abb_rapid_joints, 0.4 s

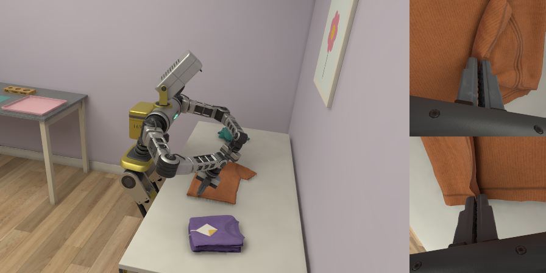R joints 81 61 -95 113 -82 93 -38, 318 -260 813, -37 1 -93, 93 -1 -37, 2. L joints 78 17 -89 82 -80 98 -51, 389 48 813, -41 3 -91, -82 44 38, 4. Torso joints 333. Base. Camera 514 -1608 1735, -13 90 -41, 98 18 8
T_ROB_R: MoveAbsJ [80.7,61.4,-94.6,112.8,-81.7,93.4,-38.2], vmax, fine, tool0;
T_ROB_R: g_MoveTo 1.9;
T_ROB_L: MoveAbsJ [77.9,17.4,-88.6,81.9,-80.2,98.1,-50.9], vmax, fine, tool0;
T_ROB_L: g_MoveTo 3.8;
Set_torso [332.9];
Set_base [0.0,0.0,0.0];

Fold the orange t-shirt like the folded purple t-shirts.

T_ROB_R: MoveAbsJ [80.8,60.0,-94.2,110.3,-81.5,93.8,-39.3], vmax, fine, tool0;
T_ROB_R: g_MoveTo 21.9;
T_ROB_L: MoveAbsJ [78.3,15.4,-88.5,77.4,-80.2,98.8,-53.3], vmax, fine, tool0;
T_ROB_L: g_MoveTo 20.4;
